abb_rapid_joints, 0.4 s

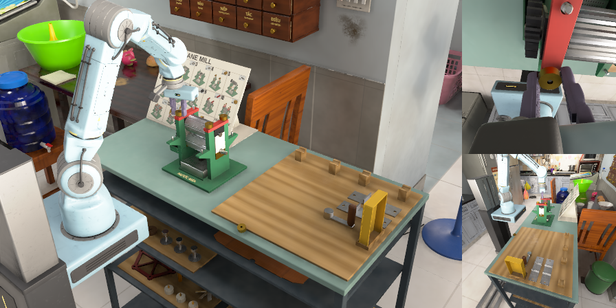R joints 33 16 44 118 -31 60 -15, 456 32 213, 0 0 -100, 32 -95 0, 25. Torso joints 544. Base. Camera -562 -1096 955, 64 57 -52, 65 -76 -3
MoveAbsJ [32.5,16.1,44.2,117.7,-30.5,60.2,-15.1], vmax, fine, tool0;
g_MoveTo 24.6;
Set_torso [543.9];
Set_base [0.0,0.0,0.0];

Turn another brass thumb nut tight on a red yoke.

MoveAbsJ [23.0,15.3,32.4,116.2,-26.7,59.8,30.1], vmax, fine, tool0;
g_MoveTo 0.0;
Set_base [0.0,0.1,0.0];
